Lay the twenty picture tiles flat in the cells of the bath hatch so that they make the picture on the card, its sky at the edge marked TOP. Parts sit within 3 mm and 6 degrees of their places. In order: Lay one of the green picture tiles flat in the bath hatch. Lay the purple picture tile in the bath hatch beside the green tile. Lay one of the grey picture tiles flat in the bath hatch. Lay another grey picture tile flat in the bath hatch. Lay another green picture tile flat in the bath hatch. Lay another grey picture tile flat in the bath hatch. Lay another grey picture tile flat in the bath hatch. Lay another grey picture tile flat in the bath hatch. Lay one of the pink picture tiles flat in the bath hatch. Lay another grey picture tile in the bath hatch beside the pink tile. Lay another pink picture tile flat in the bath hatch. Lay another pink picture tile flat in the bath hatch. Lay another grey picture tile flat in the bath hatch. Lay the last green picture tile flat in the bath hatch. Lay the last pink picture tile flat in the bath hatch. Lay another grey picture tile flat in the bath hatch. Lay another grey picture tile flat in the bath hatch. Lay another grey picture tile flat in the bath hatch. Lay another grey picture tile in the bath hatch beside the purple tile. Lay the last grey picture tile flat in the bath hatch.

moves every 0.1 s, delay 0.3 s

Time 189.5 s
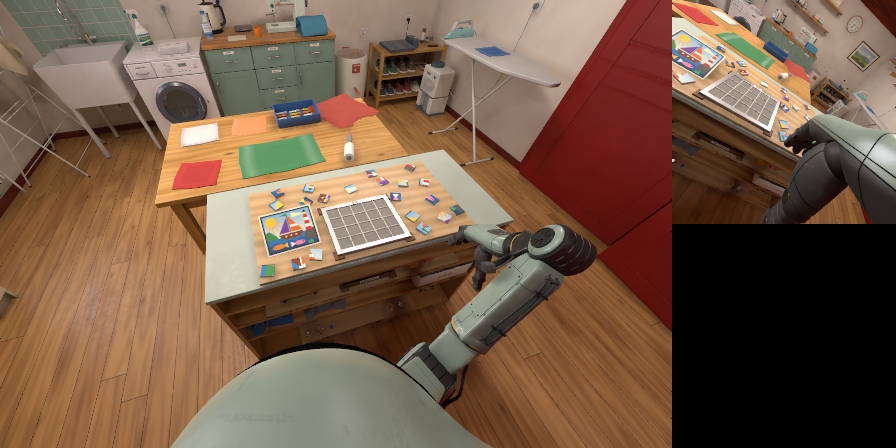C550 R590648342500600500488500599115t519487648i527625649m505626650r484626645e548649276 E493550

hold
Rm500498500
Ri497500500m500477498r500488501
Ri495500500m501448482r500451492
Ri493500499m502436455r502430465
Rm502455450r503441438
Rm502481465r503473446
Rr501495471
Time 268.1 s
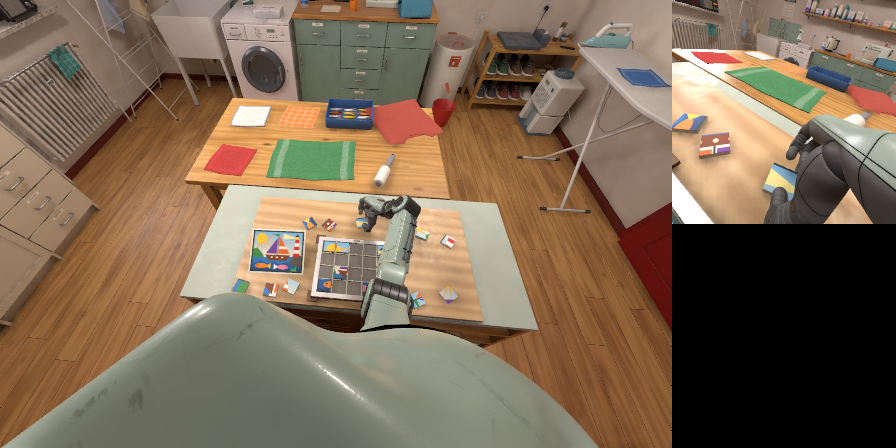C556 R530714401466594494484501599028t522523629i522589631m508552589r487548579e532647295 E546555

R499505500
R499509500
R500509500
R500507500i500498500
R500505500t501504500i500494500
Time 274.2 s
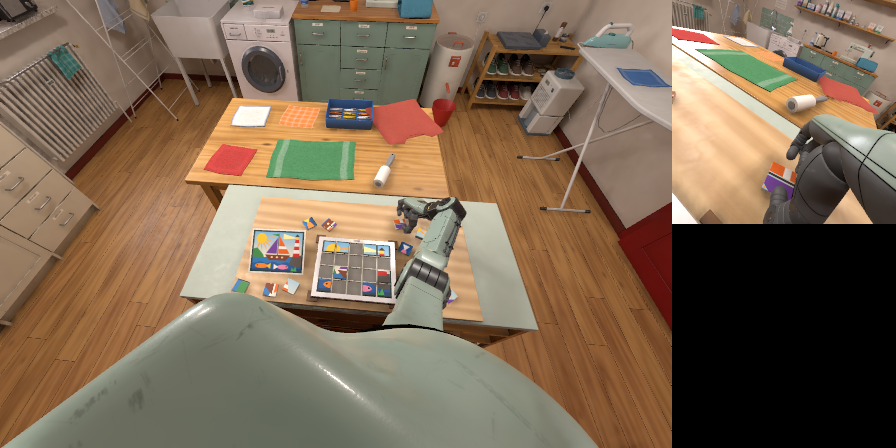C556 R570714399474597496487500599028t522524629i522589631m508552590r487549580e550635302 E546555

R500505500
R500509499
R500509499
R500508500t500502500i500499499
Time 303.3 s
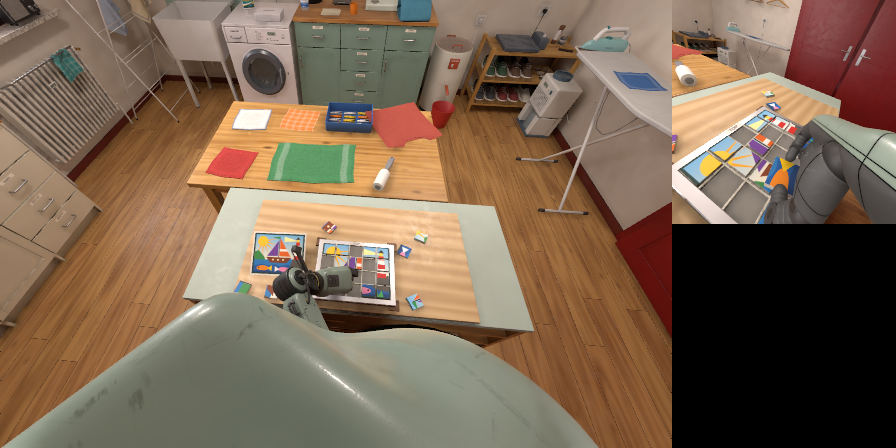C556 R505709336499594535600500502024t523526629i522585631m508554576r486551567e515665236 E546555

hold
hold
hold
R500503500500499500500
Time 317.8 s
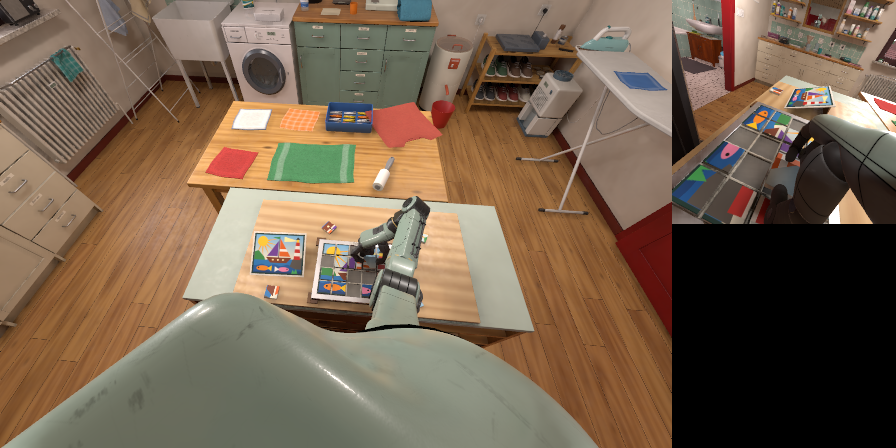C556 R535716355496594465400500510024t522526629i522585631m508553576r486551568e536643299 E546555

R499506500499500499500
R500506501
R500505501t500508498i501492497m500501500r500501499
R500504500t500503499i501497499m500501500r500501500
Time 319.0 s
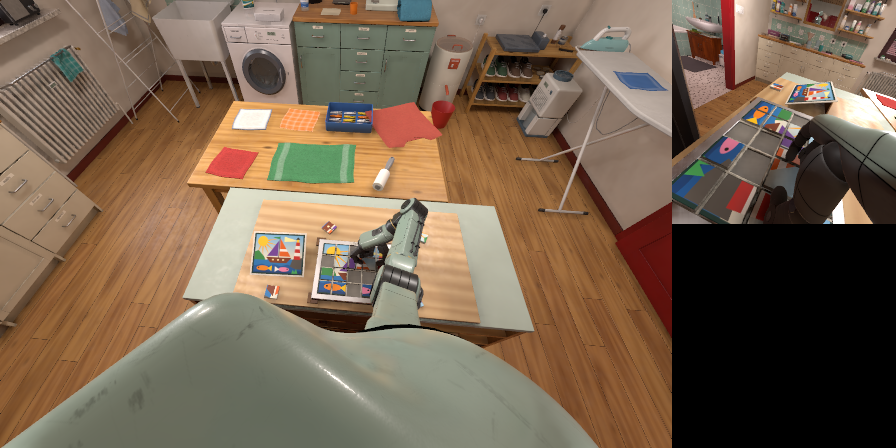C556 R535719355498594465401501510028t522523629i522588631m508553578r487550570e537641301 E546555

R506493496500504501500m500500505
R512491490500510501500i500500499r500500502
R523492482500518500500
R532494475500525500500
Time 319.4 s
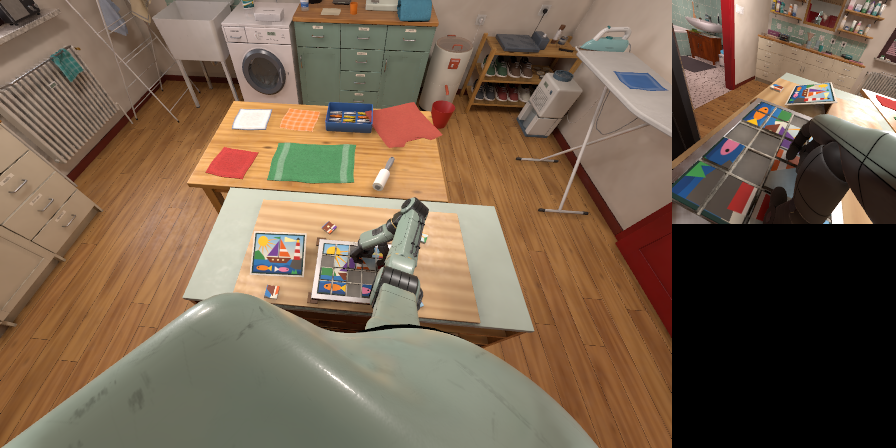C556 R535718355497594465401501511029t522523629i522589631m508553587r487548578e537642300 E546555

R536497470500529500500
R537499468500530500500
R537500467500530500500
R536501466500529500500
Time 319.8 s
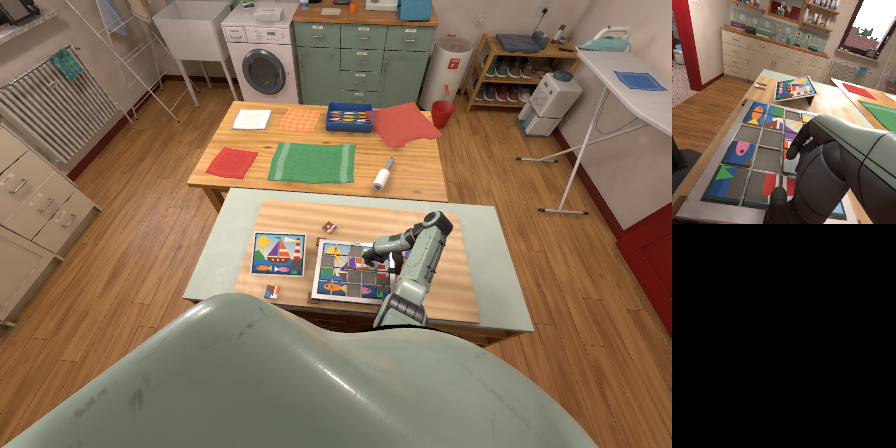C556 R546715346486594468409500540029t522523629i522589630m508553589r487548580e539650287 E546555

R535503465500529500500
R532504465500528499500
R526507471499523499500
R518509479499517500500
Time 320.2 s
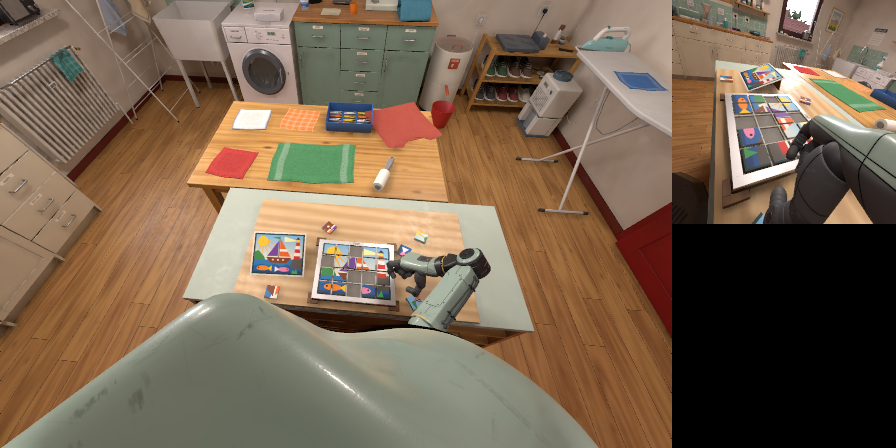C556 R561715332473594478436499577029t522523629i522589630m508553589r487548580e538658267 E546555

R510508489499509499500
R504506497
R501504500
R500501500500500500500
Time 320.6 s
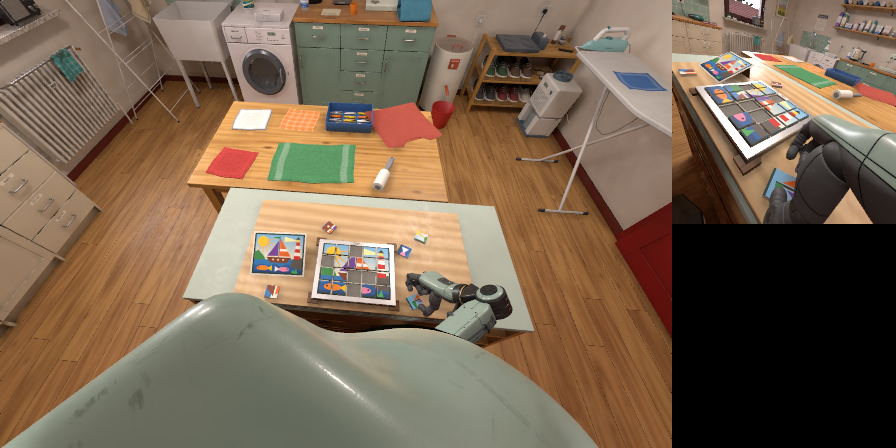C556 R571718321467594488463499593029t522523629i522589630m508553589r487548580e534662255 E546555

hold
hold
R500505500
R500510500
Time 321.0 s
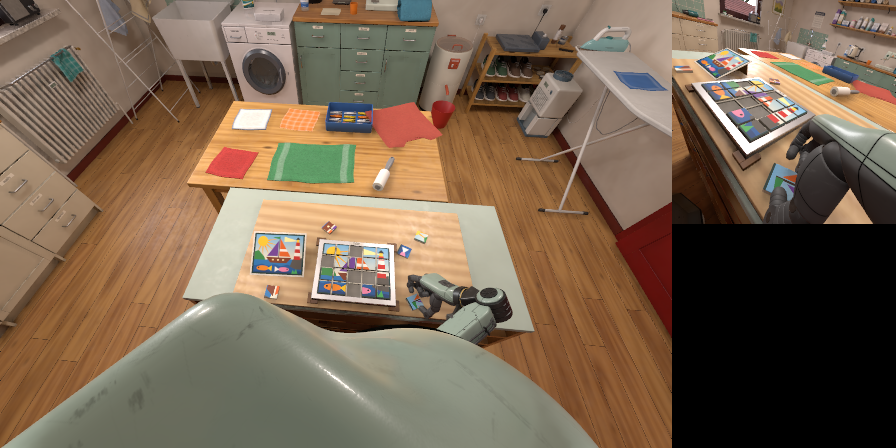C556 R571719321468594488464500593029t522523629i522589630m508553589r487548580e533662254 E546555

R500510500
R500508500t500501499i500499500
R500505500t500504499i500495500
R500502500t500508499i501492500
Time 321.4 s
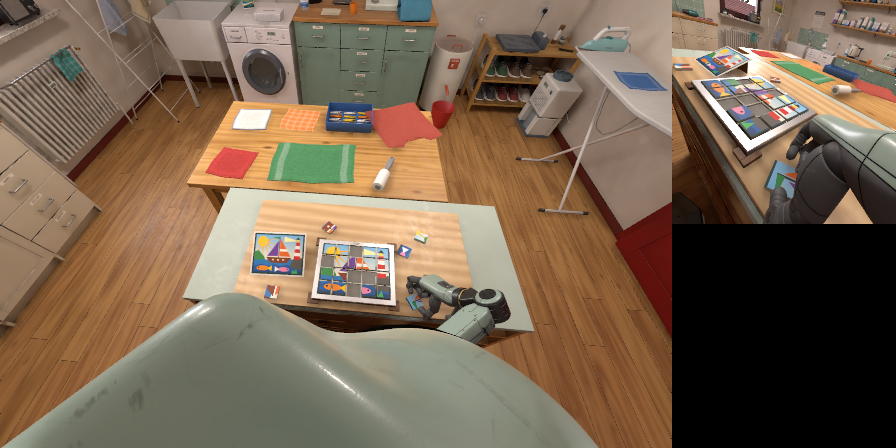C556 R571722321468594488464500593029t522523629i522589630m508553589r487548580e534662254 E546555

R500501500t500510500
Rt500502500i500499500
Rt500503499i500496498m500500499r500500499
Rt501506497i501492496m500500496r500500496
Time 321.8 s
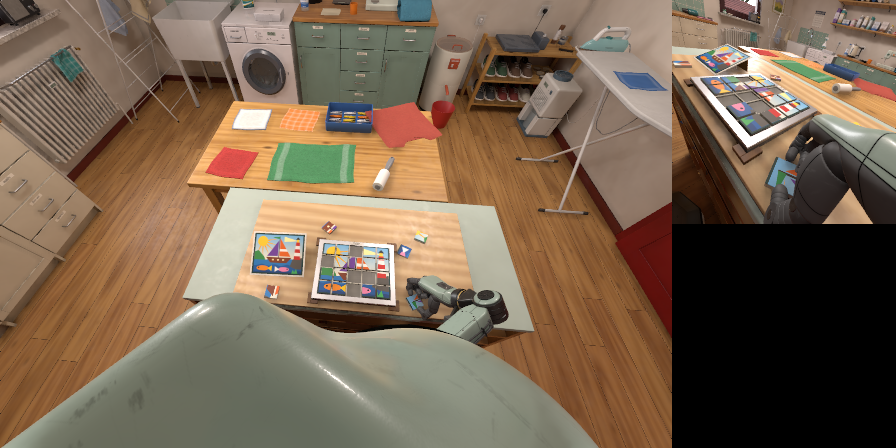C556 R572723321468594488464500593023t522526629i523585631m508553589r487548580e534662254 E546555

Rt501508497i502490496
Ri501490497m500500496r500500496
R500499499t500510497i501489497m500500496r500500497
R500495500m500500496r500500497
R500491500m500500496r500501497
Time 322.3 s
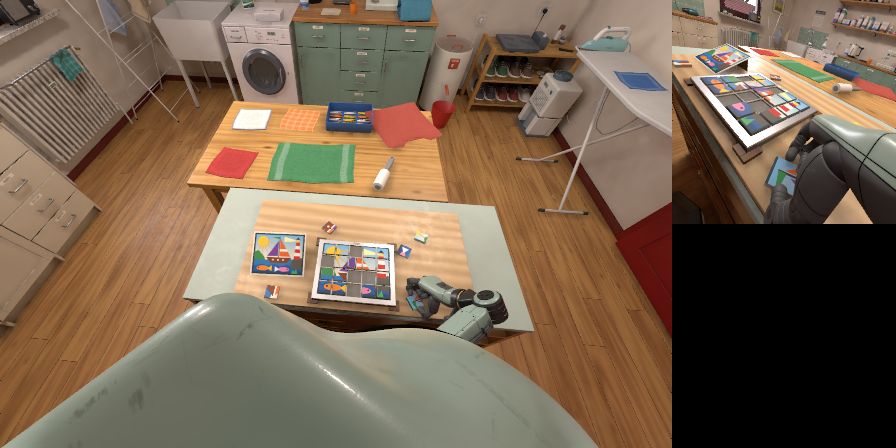C556 R571724321468594488464500593024t523526629i523585630m508553585r487549576e534662254 E546555

R498486503500503500500
R495482506500507500500m500500496r500501497
R488482514500515500500
R482485523500524500500m500501497r500501497
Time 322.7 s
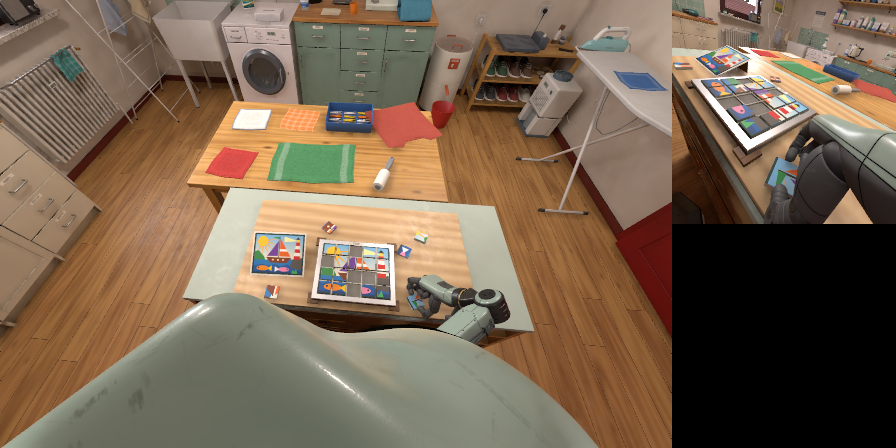C556 R571721321468594488465500594024t522526629i522585631m508553580r487549572e533662254 E546555

R476492527500529500500
R474497528501531500500
R476499526501530500500r500501499
R478500523501527500500
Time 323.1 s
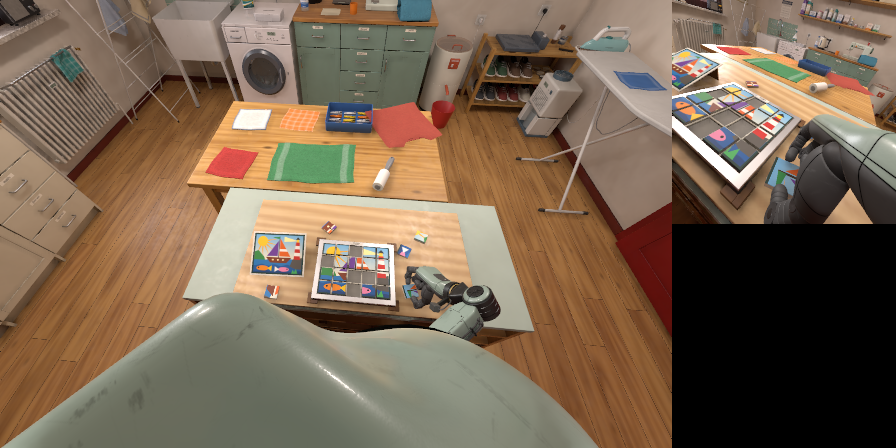C556 R565714329466594496492501600024t522526629i522585631m508553577r487550569e525664250 E546555

R480500520501525500500
R481500518501522500500
R483500516501520500500
R484501515501519499500
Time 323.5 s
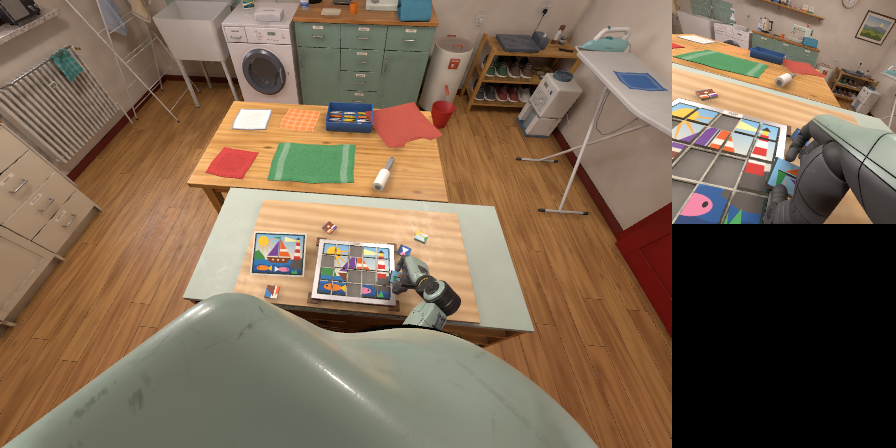C556 R555713340468594511534501594024t522526629i522585631m508554576r486551568e512665241 E546555

R484500515501518499500
R483500514500517500500
R484500513500517500500
R484500514501518500500
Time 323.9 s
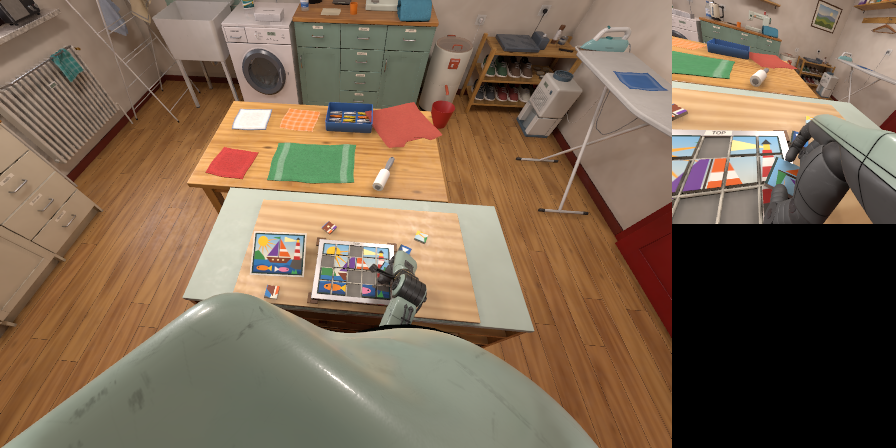C556 R548713348473594520561500579024t522526629i522585631m508554576r486551567e509665234 E546555

R484500514501518500500
R483500514500519501500
R483500514500519501500
R482500515500520500500
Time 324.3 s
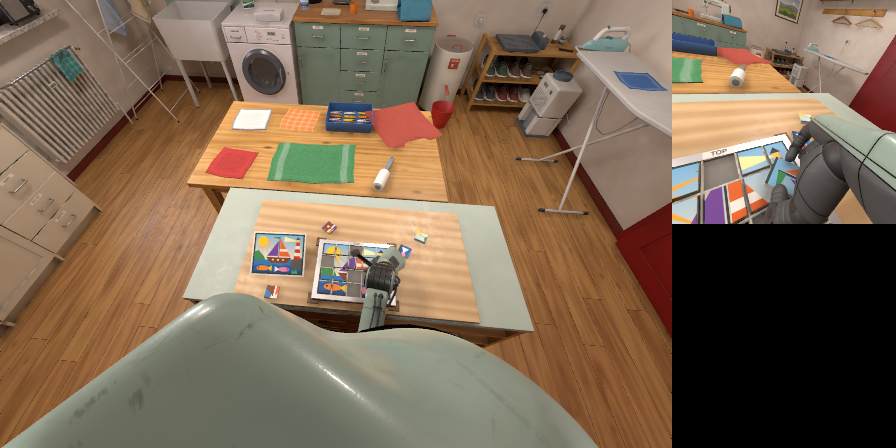C556 R541713354480594527580500560024t522526629i522585631m508554576r486551567e510665233 E546555

R480500517500522500500
R478500518500525500500
R478502518500525500500
R479505517499523501500
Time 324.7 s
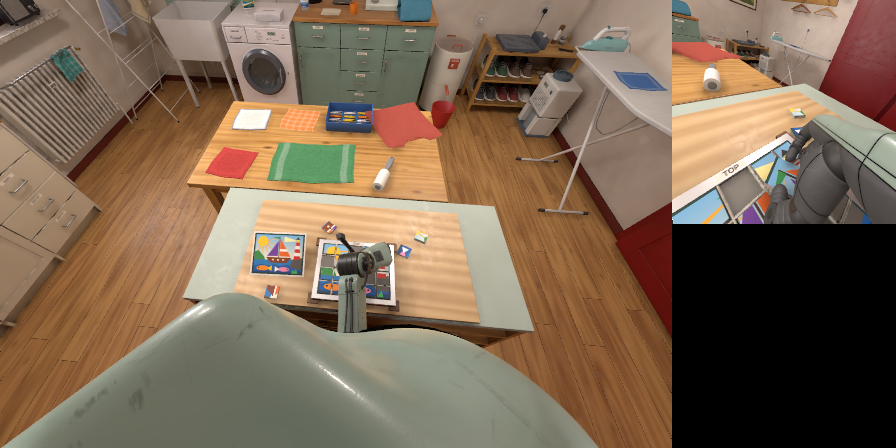C556 R534713361489594532594500533024t522526629i522585631m508554576r486551567e512665241 E546555

R483506513499518501500
R491505507500510500500
R497503502500504500500
hold
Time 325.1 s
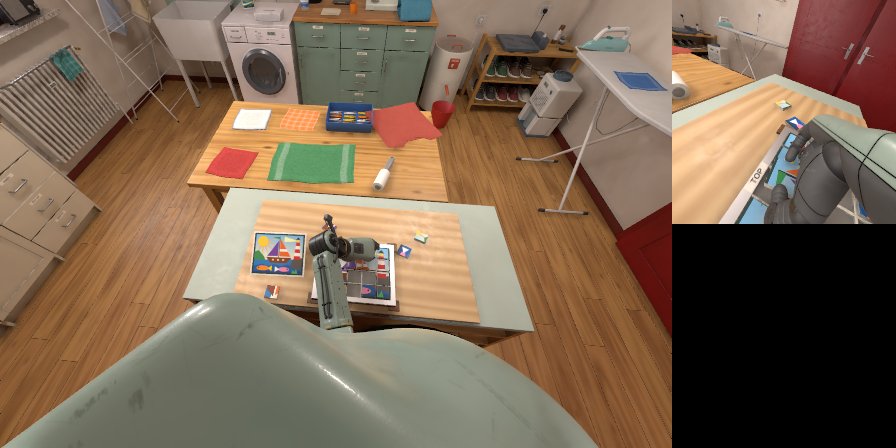C556 R525715369501594534600500497024t522526629i522585631m508554576r486551567e509663259 E546555

hold
hold
hold
R501504500
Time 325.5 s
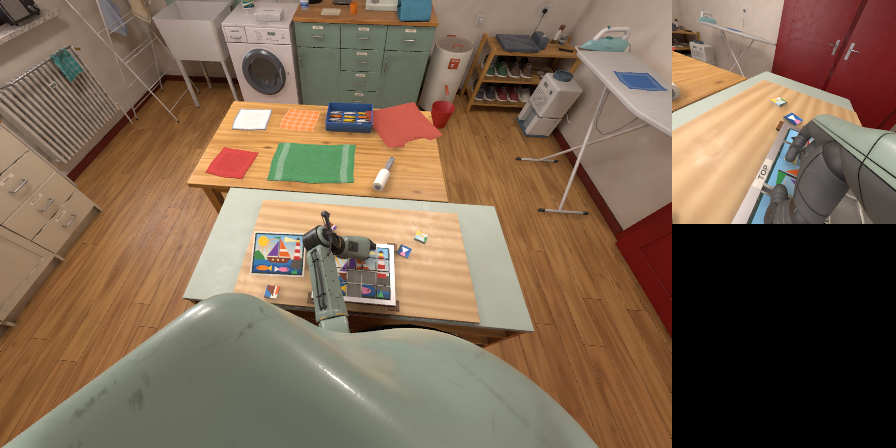C556 R523716370504594534600499491024t522526629i522585631m508554576r486551567e507662265 E546555

R501507500
R501507500
R500506500t500508498i502492497
R500504500t500503499i501497499
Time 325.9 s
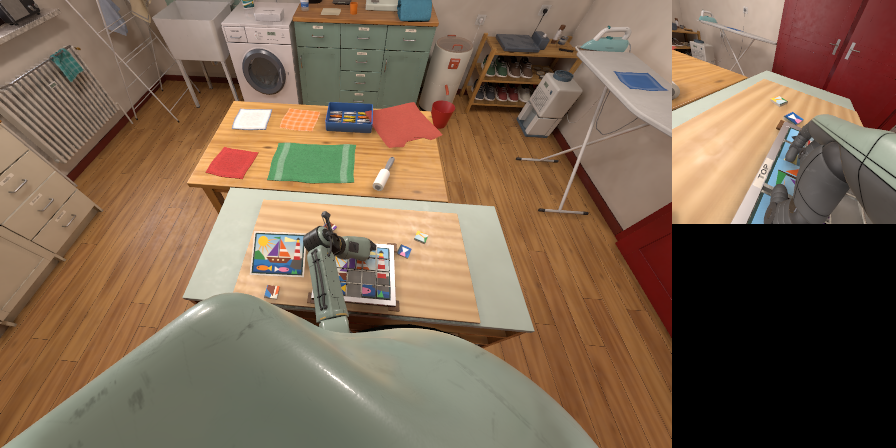C556 R524717370503594534600500491024t522526629i522585631m508554576r486551567e507662265 E546555

Rt500499500i500501500
R500501500
Rt500498500i499502500
Rt500498500i499503500m500500501r500499501
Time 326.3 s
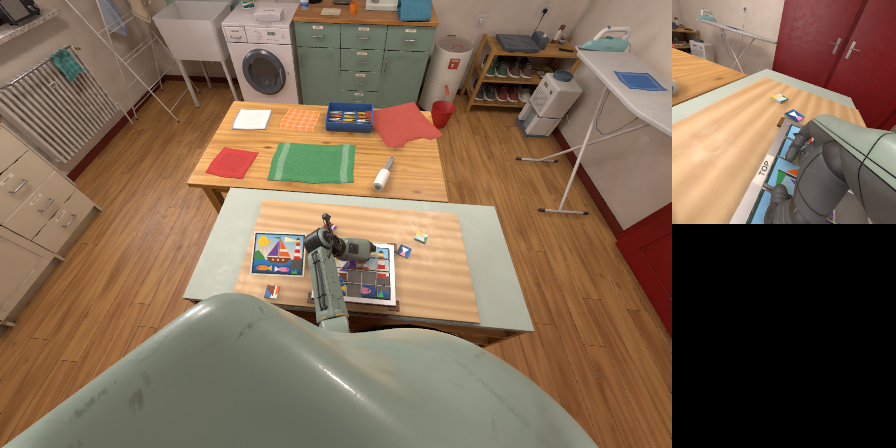C556 R524720370504594534600500491024t522526629i523585631m508554576r486551567e507662265 E546555

Rt500497500i500504500
Rt500497500i500504500r500500501
R500498500t500497500
R499495501500499501500i499502500
R495492506500495501500t500501500m500499503r500499503
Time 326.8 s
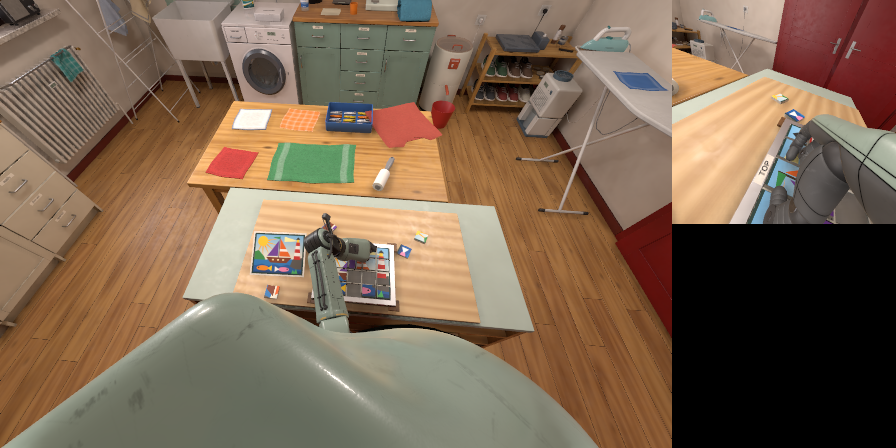C556 R524720370503594534600500491029t522523629i522588631m508554577r487551568e507662265 E546555

R490491512500489500500i500499500m500499507r500499506
R482491522500481500500m500500507r500499506
R475493529500474500500m500500507r500499506
R471496534500469500500i500499500m500500506r500499505
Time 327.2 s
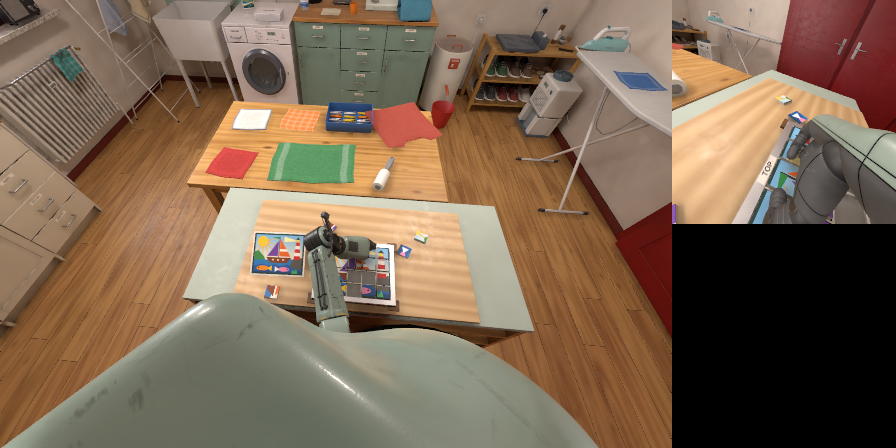C556 R522717372501594534600500497031t522522629i522591631m508553579r487550570e507662265 E546555

R470499535501468500500r500499504
R471501535501468501500t500501500
R472503533501469501500
R477506527501475500500
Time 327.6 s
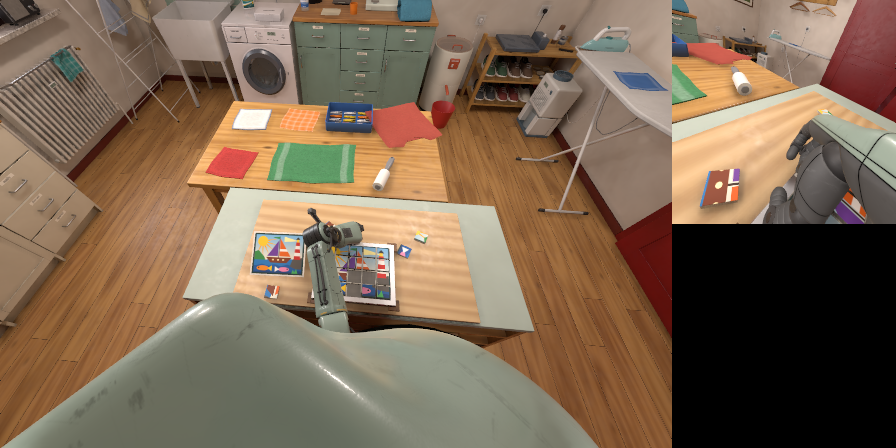C556 R510715385488594531593500537029t522523629i522589631m508553588r487549578e507661267 E546555

R483508519501482500500
R490507510501490501500
R497505503500496501500
hold
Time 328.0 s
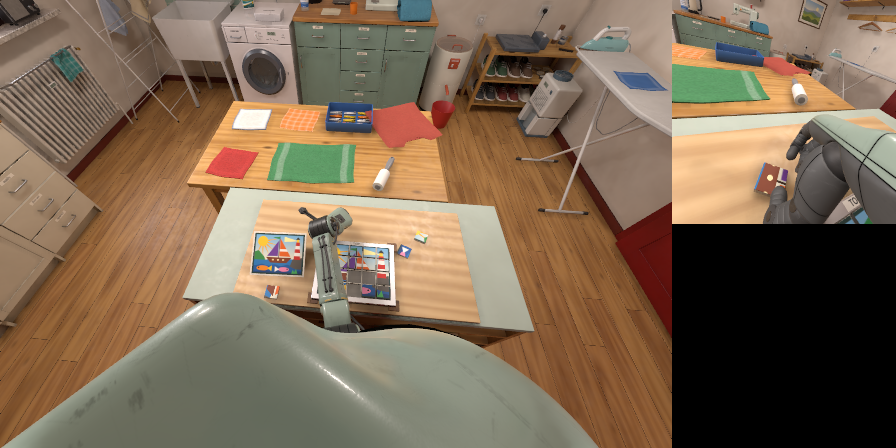C556 R499717398476594523570500571028t522524629i522589631m508553589r487549579e507659274 E546555

hold
hold
R500501500
Re500496500
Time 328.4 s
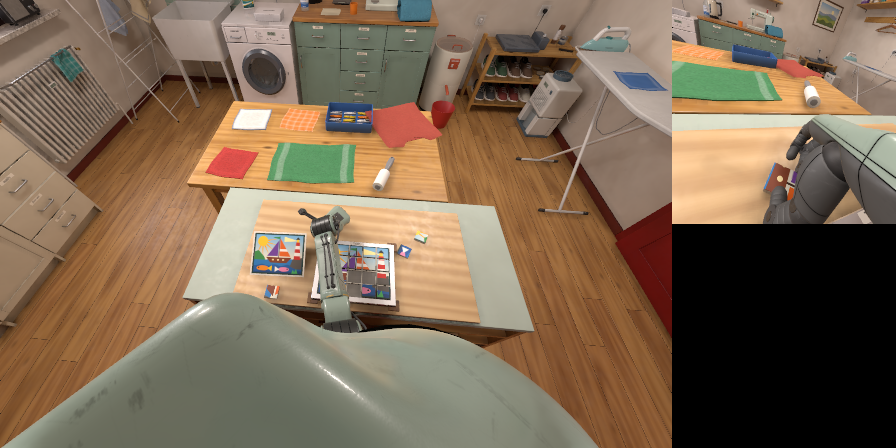C556 R497719399474594522565500576028t522524629i522589631m508553589r487549579e507658276 E546555

R500501500e500492500
Re500487501
Re500484502
Re500483502
Re500485502
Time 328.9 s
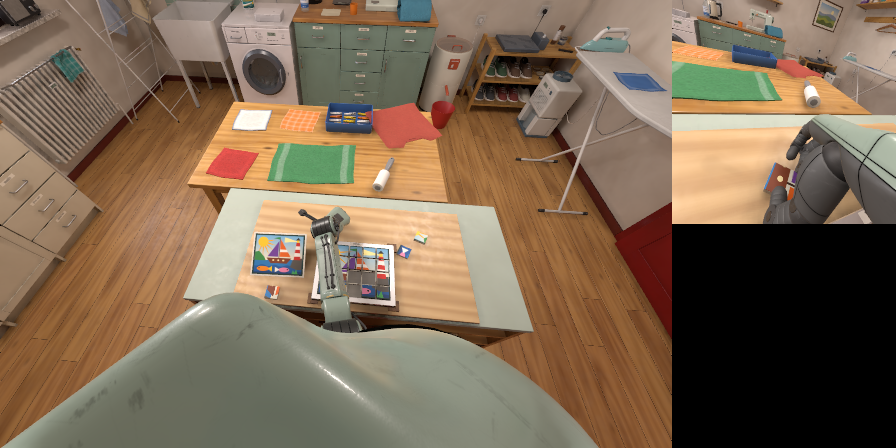C556 R497721399474594522565500576028t522524629i522589631m508553589r487549579e507658276 E546555

R500499499e500488501
Re500493500
hold
hold
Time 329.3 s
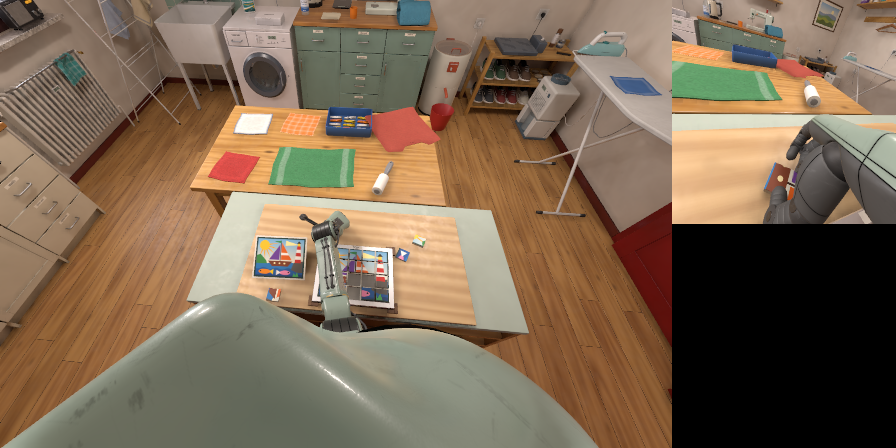C556 R497727399474594522565500576028t522524629i522589631m508553589r487549579e507658278 E546555

hold
hold
R501504500
R501508500501500500500
R500509500
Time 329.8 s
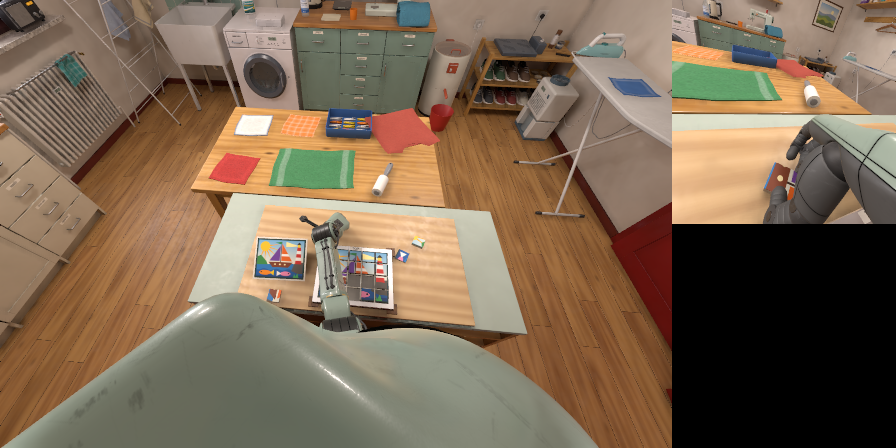C556 R497729399474594522566500576028t522524629i522589631m508553589r487549579e507658278 E546555

R500508500t500502500i500498500
R500504500t500506500i501494500
R500502500t500509500i501491500
Rt500504500i501495500
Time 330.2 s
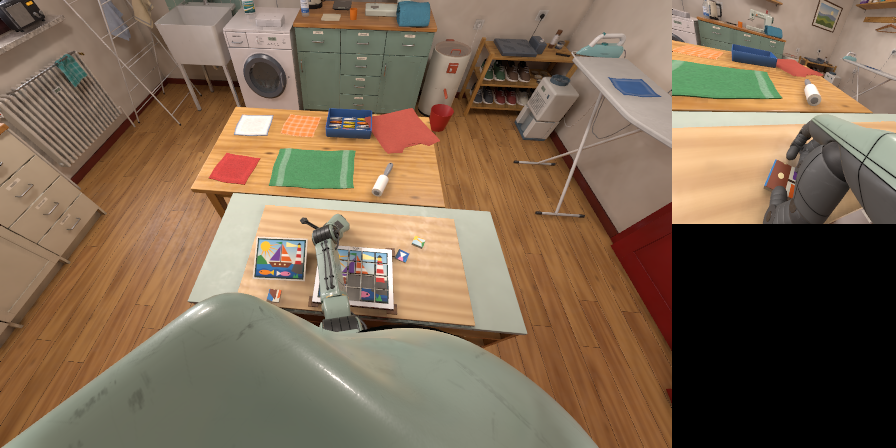C556 R497732399474594523566500576028t522524629i522589631m508553589r487549579e507658278 E546555

Rt500501499i500497499
Rt500505498i501494497m500500497r500500498
R500501500t500508497i501491496m500500496r500500496
Rt501510497i502490496
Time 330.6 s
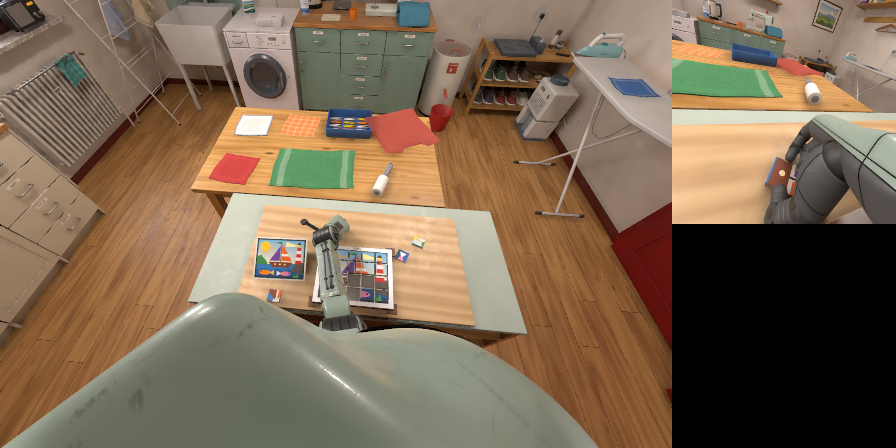C556 R497733400474594523566500576023t522527630i522585632m508553589r487549579e507657279 E546555

Rt501511497i502489496m500500496r500500497
R500500500m500500496r500500497
R500496500m500500496r500500497
R500491499m500500496r500501497
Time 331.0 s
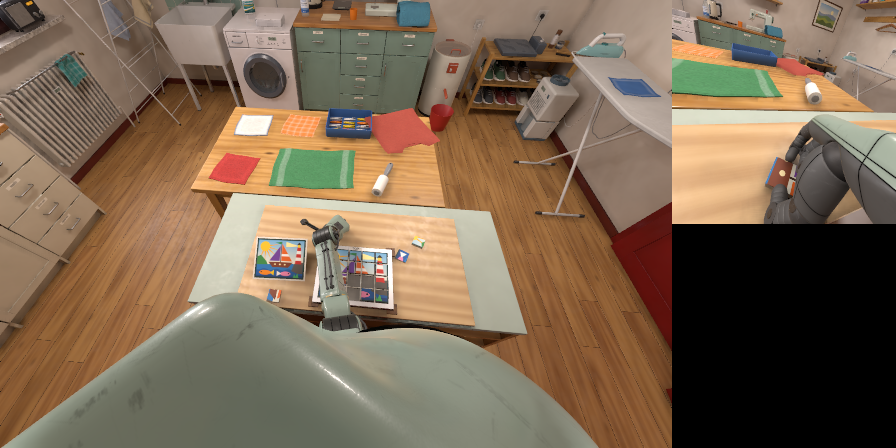C556 R497733399474594523566500576024t522526629i522585631m508553586r487549576e507657279 E546555

R501485498500498500500m500500496r500501497
R502482495500494500500
R505484490500488500500m500501497r500501497
R507487486500483500500
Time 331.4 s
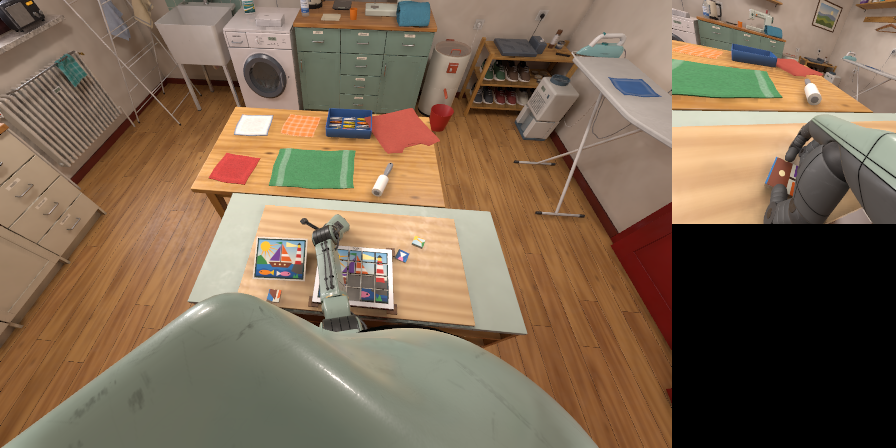C556 R497731399474594523566500575024t523526629i523585631m508553581r487549572e507658278 E546555

R509491484500480500500
R509495483500480501500r500501498
R508498483500480501500
R508499483500479500500
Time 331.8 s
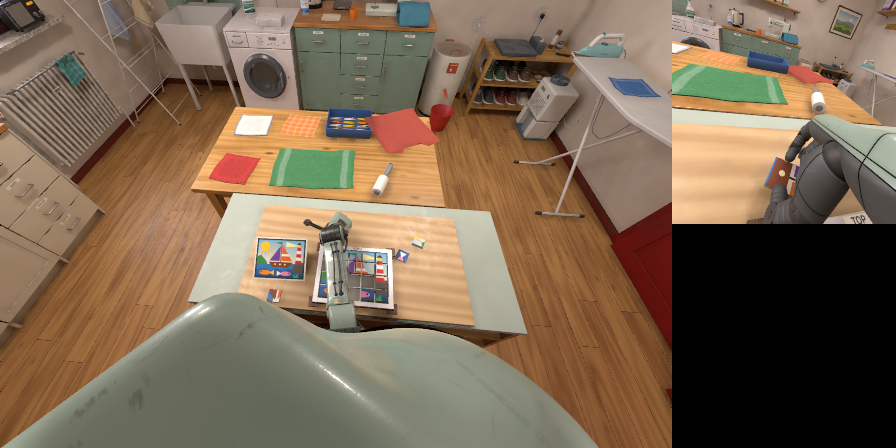C556 R499725395471594518552500585024t523526629i523585631m508554576r487550569e510660272 E546555

R509499483500478500500
R509500482500478500500
R509500481500477500500
R509500479500475500500
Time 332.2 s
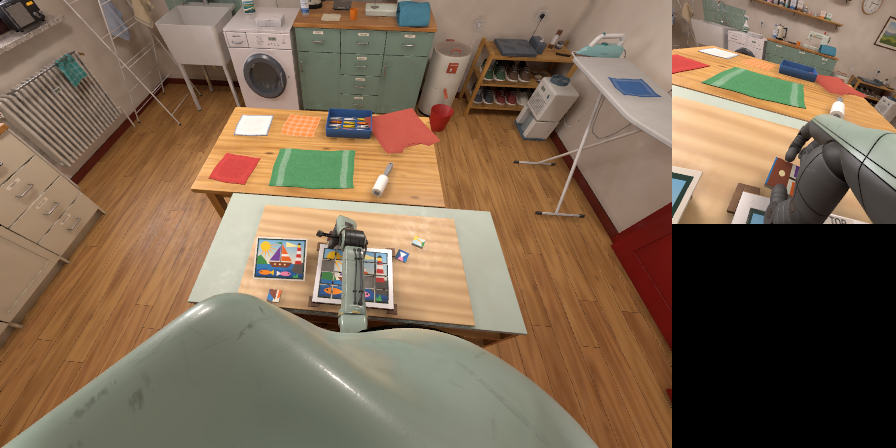C556 R502723387467594508523500597024t523526629i523585631m508554576r487551567e514662266 E546555

R510500478499473500500
R511500476499471500500
R512500475499468500500
R512501473499467500500
